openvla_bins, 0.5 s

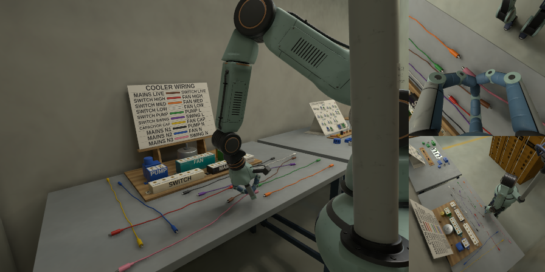R 174 215 759, 42 79 45, -72 59 -36, 1, tips 0 -9 128, 8 2 132, -8 1 132. Base. Camera 1227, -6 -97 -22

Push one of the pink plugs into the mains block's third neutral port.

165 65 154 121 161 171 5 128 130 127 126 127 127 130 127 127 128 128 128
